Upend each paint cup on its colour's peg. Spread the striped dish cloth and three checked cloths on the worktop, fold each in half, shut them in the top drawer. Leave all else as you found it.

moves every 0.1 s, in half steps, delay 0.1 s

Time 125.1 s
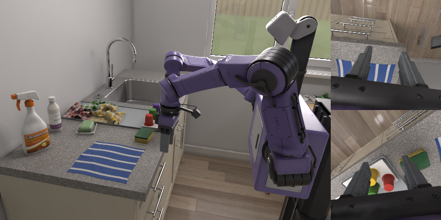C524 R511623532500600500443500418060e576587582 L507626452494600497473495404050e563538398

L516538512486530520497e491504502
L519542515485534522500e491504505
L519544518486536523497e488504511
L521546521484538525500e484506515
L521548521483538526497e478508517
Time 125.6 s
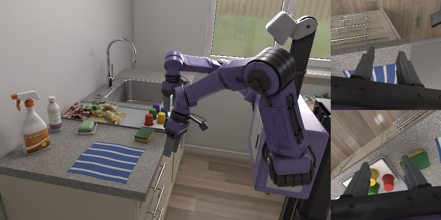C524 R511623532500600500443500418060e576587582 L510634455478597490453480414042e562539399

L523552523483538526500e473512524
L521552524483538526497e482510537
L520552525483540526500e497506556
L518552527483540526497e499506565
L518552527483538526500e496510568
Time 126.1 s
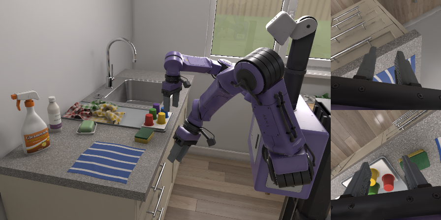C524 R511623532500600500443500418060e576587582 L515645460457589487438460433033e559541406

L517552528484538525500e497514572
L513552526484536525500e493520570
L510548526486536523500e485526567
L504548529486532523500e472534562
L495548531487532522500e464542559
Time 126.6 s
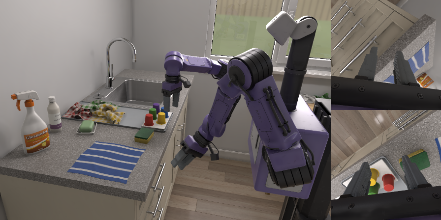C524 R511623532500600500443500418060e576587582 L517655465439578491432441456033e558544420

L488552535486530520500e458552558
L484556536486532520500e453560555
L481558539486532520500e445570549
L479558540487532522500e441578542
L478558541488530519500e441584536
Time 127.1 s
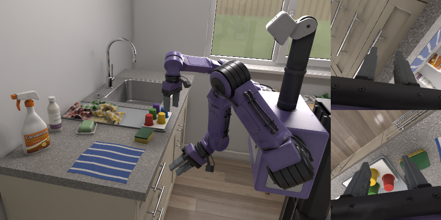C524 R511623532500600500443500418060e576587582 L515667472426568498434428478033e549554432

L476558540488530519500e448584532
L475554538488528519500e454582527
L477552537488528519500e459582523
L478546533489526518500e461578513
L480542529491524516500e466572506
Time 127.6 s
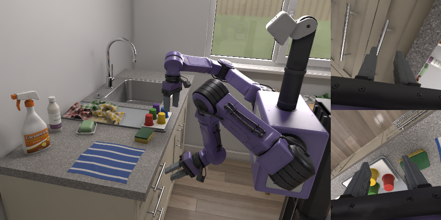C524 R511623532500600500443500418060e576587582 L510678481418557509442418498033e538571439

L483536523492522515500e472562501
L488528519491518514500e480550502
L492518512494512508500e487532501
hold
hold
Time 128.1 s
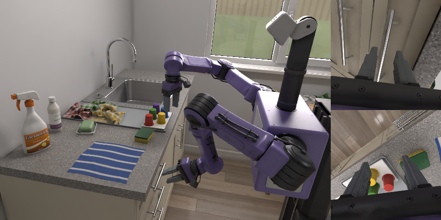C524 R511623532500600500443500418060e576587582 L507685485415550516451414510033e533584440

L500500500
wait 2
L493504501e492506491
L484510503e485520486
L474516504e475532474
L467520505e469542468
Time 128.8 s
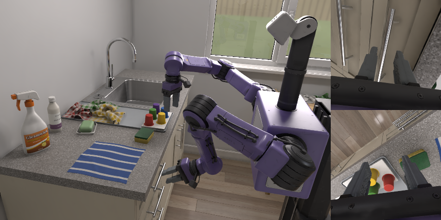C524 R511623532500600500443500418060e576587582 L506685486415550517451414510033e532585439

L463522506501500501500e468548464
L463522506e476542473
L467520505
L473516505
L483512505
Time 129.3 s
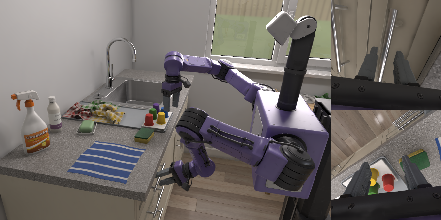C524 R511623532500600500443500418060e576587582 L499690487415550517451413509033e526593434

hold
hold
hold
hold
L501498499500500500467
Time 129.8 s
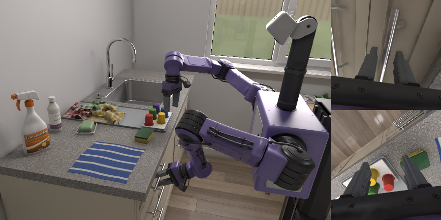C524 R511623532500600500443500418060e576587582 L497691488415550517451413509033e526595434

hold
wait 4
L500496500
L504496499
L509496498
L513496497
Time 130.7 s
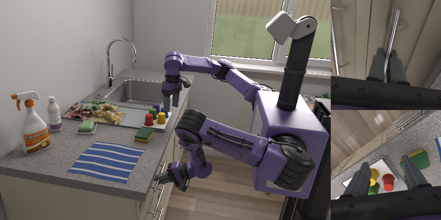C524 R511623532500600500443500418060e576587582 L497691487415550517451413510012e526595434

L520496496
L527496495
L532496493
L536496492
L542496493
